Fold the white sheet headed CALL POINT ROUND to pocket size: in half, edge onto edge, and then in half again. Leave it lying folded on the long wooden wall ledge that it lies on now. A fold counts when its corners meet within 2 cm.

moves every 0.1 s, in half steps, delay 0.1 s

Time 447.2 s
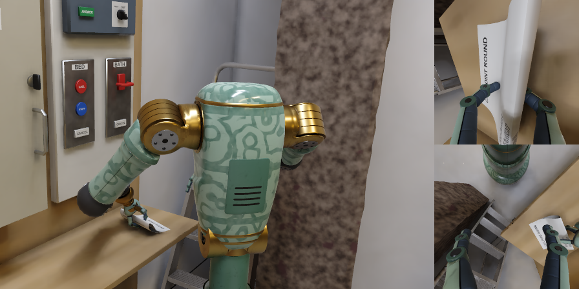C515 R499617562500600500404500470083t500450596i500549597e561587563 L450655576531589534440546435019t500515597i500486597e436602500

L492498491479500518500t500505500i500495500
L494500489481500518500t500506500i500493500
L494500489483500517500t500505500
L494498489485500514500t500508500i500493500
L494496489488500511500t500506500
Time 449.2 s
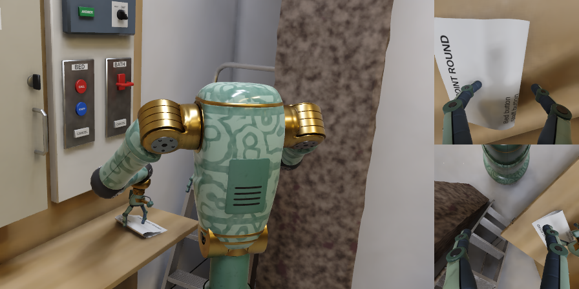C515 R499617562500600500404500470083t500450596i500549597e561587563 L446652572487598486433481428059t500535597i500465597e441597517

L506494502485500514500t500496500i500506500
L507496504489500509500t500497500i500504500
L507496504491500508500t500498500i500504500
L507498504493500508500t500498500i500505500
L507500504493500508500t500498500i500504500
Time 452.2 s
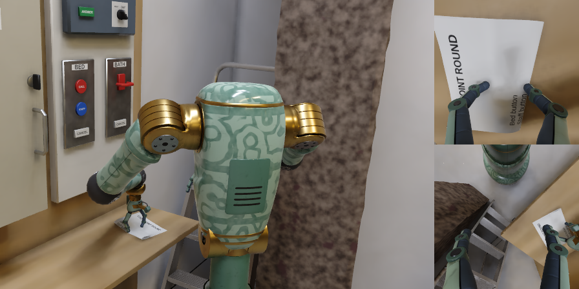C515 R500617562500600500404500470083t500450596i500549597e561587563 L447657572502600502432503426041t500526596i500474597e438600510

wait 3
L501490498499502502500
L500474497497502503500
L495458490497500503500
L486452480e469482484
L471458467
L462466462500508500500
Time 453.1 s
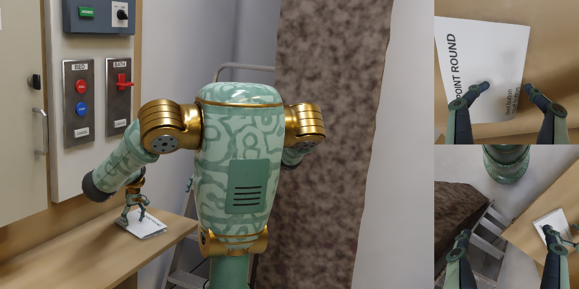C515 R499617562500600500404500470083t500450596i500549597e561587563 L444648569500600500432500427042t500527597i500474597e432597506

L474480472500542500500
L491492489500580500500
L501498498500600500500
L503498500500604500500t500499500
L501498498500604500500
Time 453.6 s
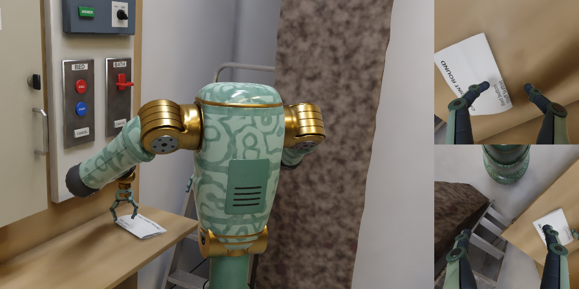C515 R499617562500600500404500470083t500450596i500549597e561587563 L439645565500600500403500477042t500527597i500474597e427592504

L501498498500604500500
L501498498500604500500
L501498498500598500500
L501498498500566500500
L503498497500530500500
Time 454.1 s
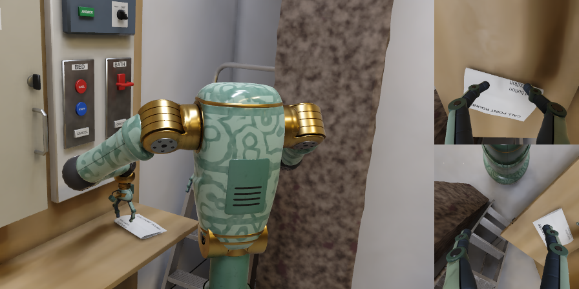C515 R499617562500600500404500470083t500450596i500549597e561587563 L439645565501600500422501562041t500526597i500474597e425589505

hold
L503498500502502501500
hold
L501498498500500500500
hold
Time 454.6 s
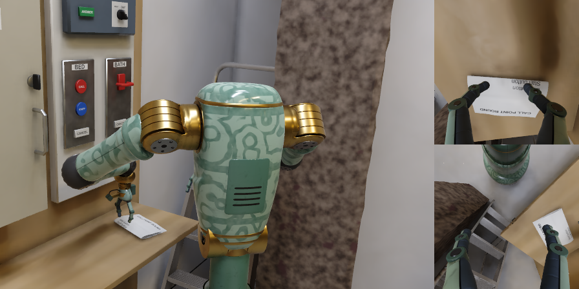C515 R499617562500600500404500470083t500450596i500549597e561587563 L439645565500600500427500568041t500526597i500474597e425589505

L503502500
L509522508
L512542516500502500500
L512544513
L508536507
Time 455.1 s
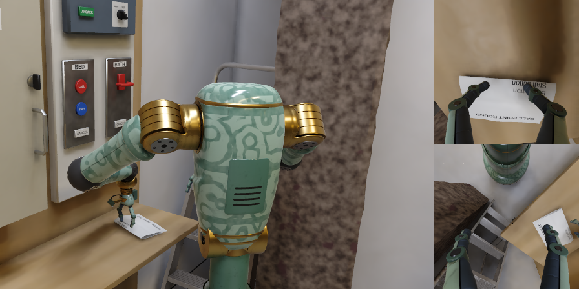C515 R499617562500600500404500470083t500450596i500549597e561587563 L441652568501600500427501569041t500526597i500474597e429592508

L503528500
L503520497
L501510498
L501500498
L500488494
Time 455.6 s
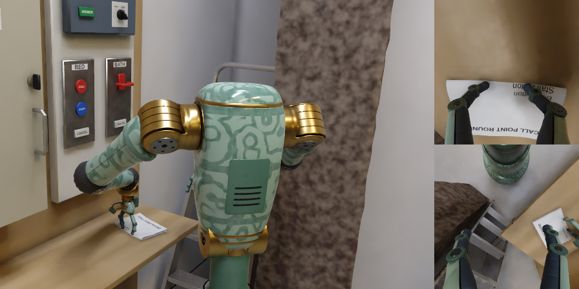C515 R499617562500600500404500470083t500450596i500549597e561587563 L441657568501600500427501569041t500526596i500474596e431593509

L498474493t500507500i500494500
L498470496t500518500i500482500
L501474498t500522500i500478500
L503484500
L503494500
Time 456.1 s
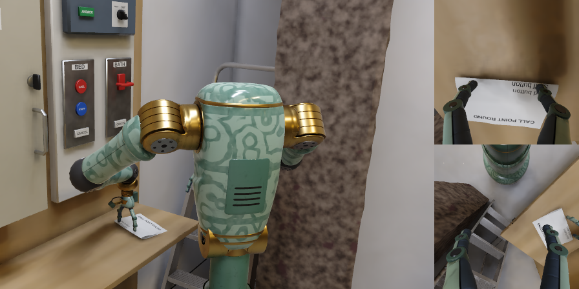C515 R499617562500600500404500470083t500450596i500549597e561587563 L441651568501600500427501569083t500548597i500453597e428591508

L503512500
L504526501
L503528500
L504520498
L503510497
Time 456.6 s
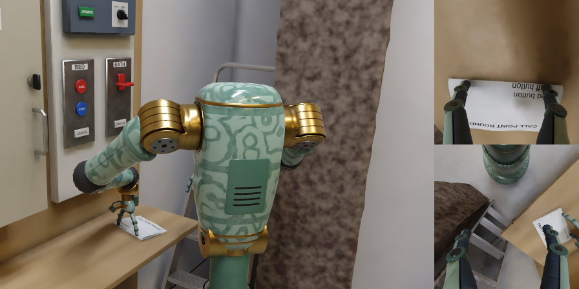C515 R499617562500600500404500470083t500450596i500549597e561587563 L441657568501600500427501569083t500550596i500451597e431593509

hold
L498486496
L495472496
L484468510
L477476523
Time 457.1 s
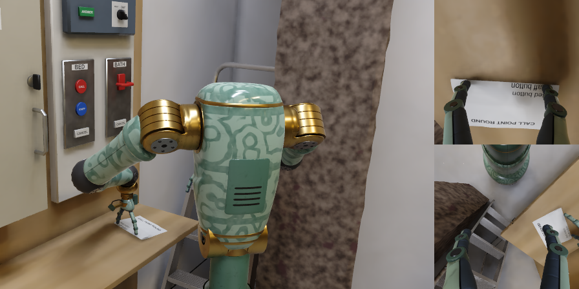C515 R499617562500600500404500470083t500450596i500549597e561587563 L440653569501600500427501569083t500550596i500451597e429592509

L484500521
L496522510
L502526501
L503520497
L501510496
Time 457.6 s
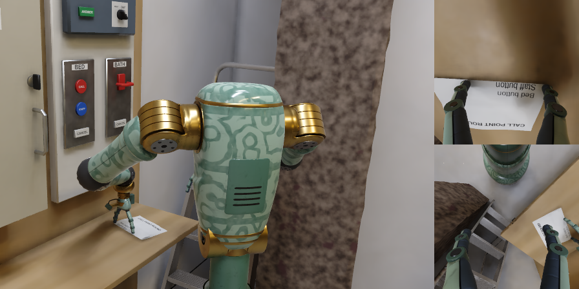C515 R499617562500600500404500470083t500450596i500549597e561587563 L437657572501600500427501569083t500550596i500451597e432593512

hold
L500486497
L501472493
L514472481
L529482470
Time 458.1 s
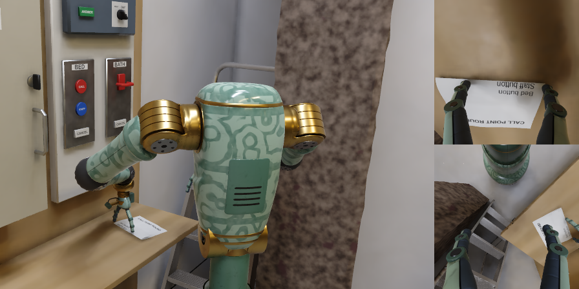C515 R499617562500600500404500470083t500450596i500549597e561587563 L438653570501600500427501569083t500550596i500451597e430592510

L536488465
L536490468
L526508480
L512524495
L504528501
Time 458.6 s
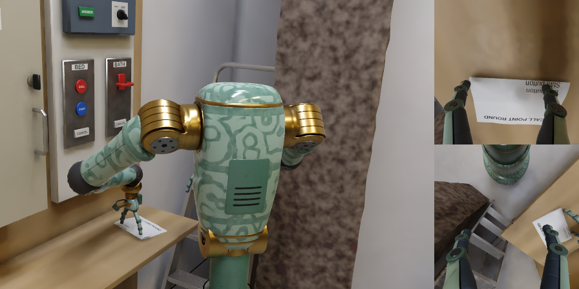C515 R499617562500600500404500470083t500450596i500549597e561587563 L445654564500600500427501569083t500550596i500451597e429593506

L503522500
hold
hold
L498486496
L495472496
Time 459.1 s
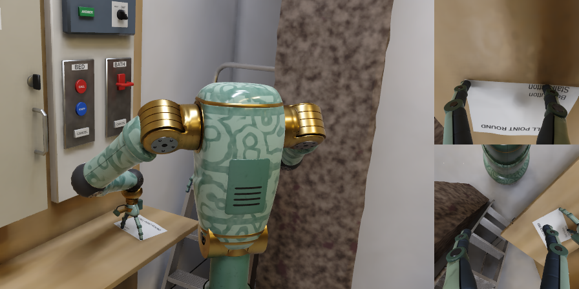C515 R499617562500600500404500470083t500450596i500549597e561587563 L445656564501600500427501569083t500550596i500451597e429594506

L496468507
L497476521
L495492527
L495508524
L497508513
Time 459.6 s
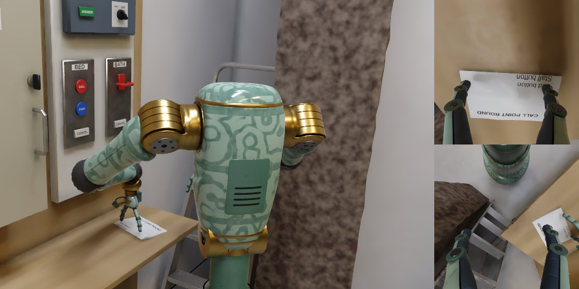C515 R499617562500600500404500470083t500450596i500549597e561587563 L443653569501600500427501569083t500550596i500451597e430592510

L500504503
L501500498
hold
hold
L503504497
L504512495
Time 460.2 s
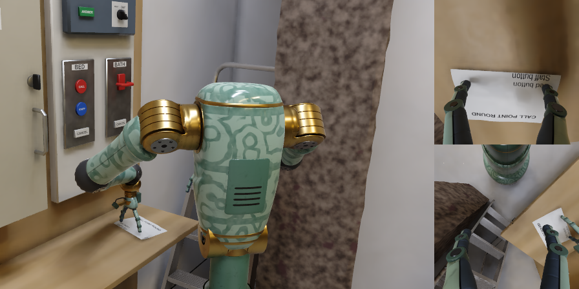C515 R499617562500600500404500470083t500450596i500549597e561587563 L443654570501600500427501569083t500550596i500451597e431593510

L504514495
L501512498
L501508498
L501504498
hold
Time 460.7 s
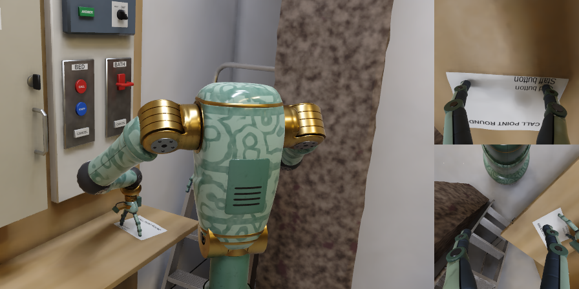C515 R499617562500600500404500470083t500450596i500549597e561587563 L443657570500600500427500569083t500550596i500451597e432594511

hold
Lt500496500i500505500
Lt500495500
Lt500494500i500505500
Lt500495502i500507502
Lt500490503i500515503
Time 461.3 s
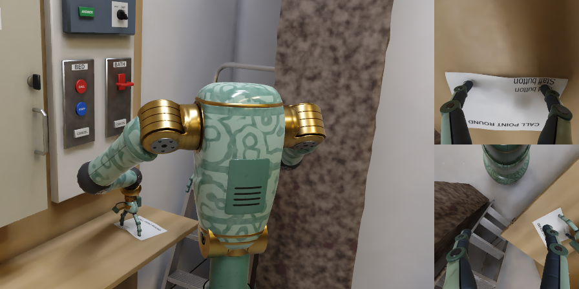C515 R499617562500600500404500470083t500450596i500549597e561587563 L443657570501600500427501569081t500547596i500455596e432594511

Lt500489503i500515503
Lt500490502
Li500511501
Lt500494500
Lt500494500i500510500
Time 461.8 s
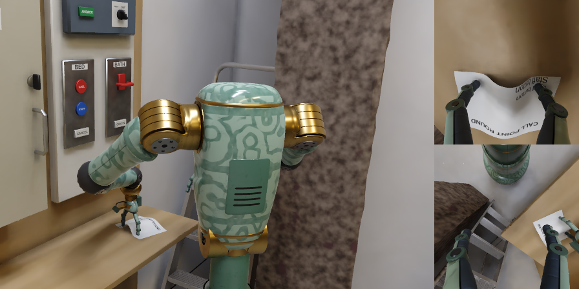C515 R499617562500600500404500470083t500450596i500549597e561587563 L443656570501600500427501569065t500539598i500463598e432594511

Lt500493500i500510500
Lt500495500i500507500
Li500504500
Lt500497499
Lt500498499i500502499
Lt500497500i500504500
L501500496t500497500i500505500
Lt500496500i500506500
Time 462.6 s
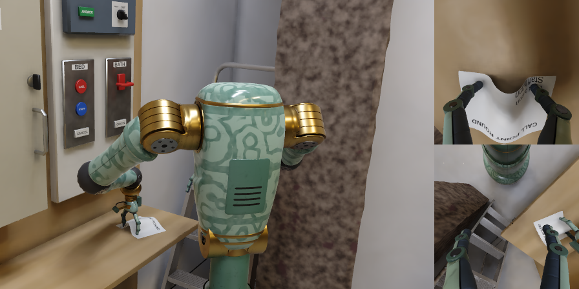C515 R499617562500600500404500470083t500450596i500549597e561587563 L444657570501600500427501569057t500534597i500467597e432594511

L500498497
Lt500496500i500505500
L501496498i500505500
L501494498t500497500i500505500
L501492498t500497500i500505500
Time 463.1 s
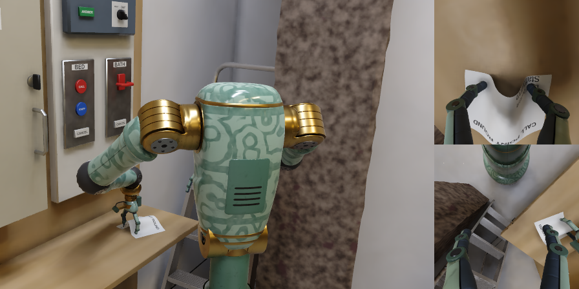C515 R499617562500600500404500470083t500450596i500549597e561587563 L443656570501600500427501569047t500530597i500472597e432594510

L501490498t500496500i500504500
L501488498t500496500i500504500
L501488498t500495499i500505499
L501486498t500495499i500505499
L501484498t500495499i500505499
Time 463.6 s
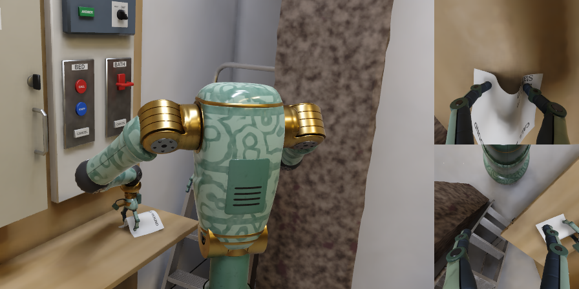C515 R499617562500600500404500470083t500450596i500549597e561587563 L443654570501600500427501569035t500524596i500478596e431593510

L501484498t500496500i500505500
L503486497t500497500
L503486497t500497500i500504500
L501486498t500496500i500504500
L501488498
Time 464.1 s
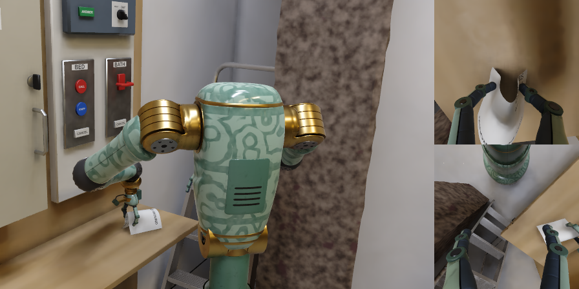C515 R499617562500600500404500470083t500450596i500549597e561587563 L443650570501600500427501569024t500519596i500484596e430592510

L501492498t500497500i500504500
L501494498t500497500i500504499
L503494497t500497500i500504499
Lt500497499
L501496498t500497500i500503500
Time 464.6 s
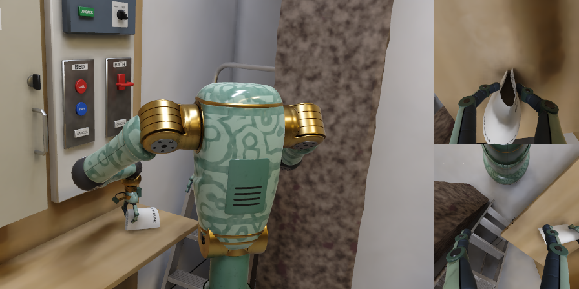C515 R499617562500600500404500470083t500450596i500549597e561587563 L443649570501600500427501569015t500514596i500488595e429591509

hold
Lt500498500i500503500
Lt500498499i500503499
L503496497t500497499i500503499
Lt500498500
L501498498
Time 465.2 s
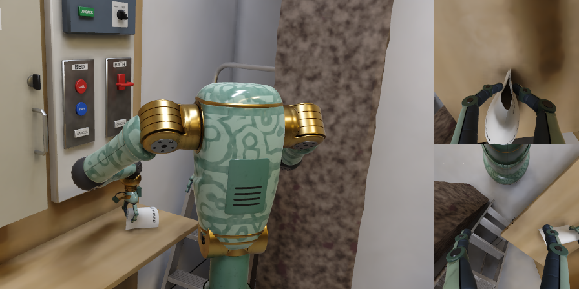C515 R499617562500600500404500470083t500450596i500549597e561587563 L443648570501600500427501569008t500510595i500492595e429591509

Lt500499500i500502500
hold
Lt500499500
Lt500498500i500502500
L501498498503500503500
